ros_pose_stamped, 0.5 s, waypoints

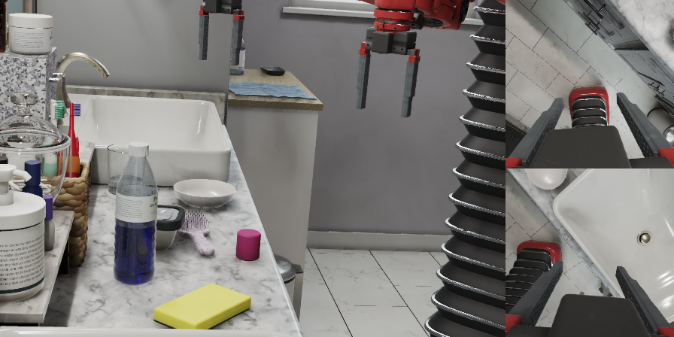R 479 -527 1161, 0 0 -100, 0 -100 0, 80. L 592 -56 1141, 0 0 -100, 0 -100 0, 80. Camera 1957 628 1400, -79 -56 -25, -59 80 7
right_pose: {position: {x: 0.4795, y: -0.5273, z: 1.1614}, orientation: {x: -1.000, y: -0.001, z: 0.001, w: 0.001}}
right_gripper: {position: 0.0800}
left_pose: {position: {x: 0.5916, y: -0.0559, z: 1.1414}, orientation: {x: -1.000, y: 0.000, z: 0.001, w: 0.000}}
left_gripper: {position: 0.0800}

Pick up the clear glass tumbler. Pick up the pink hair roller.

right_pose: {position: {x: 0.4794, y: -0.5273, z: 1.0258}, orientation: {x: -1.000, y: -0.001, z: 0.001, w: 0.000}}
left_pose: {position: {x: 0.5913, y: -0.0560, z: 1.0059}, orientation: {x: -1.000, y: 0.000, z: 0.000, w: 0.000}}
